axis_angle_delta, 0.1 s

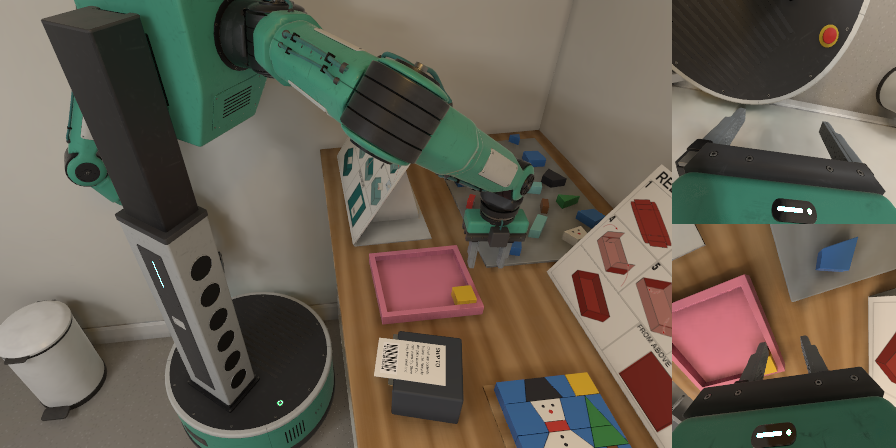R 146 -677 931, -1 0 -100, 51 -86 -1, 48. L 84 241 468, -1 0 -100, -64 76 0, 110. Base. Camera -564 -812 1593, 63 45 -63, 55 -83 -5

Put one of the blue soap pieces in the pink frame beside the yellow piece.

right position: 6.3 -1.2 -0.1; rotation: -0.03 0.00 -1.00 6.6
left position: 0.1 0.0 -0.1; rotation: -0.46 0.89 -0.07 0.1
base: 0.0 0.0 0.0
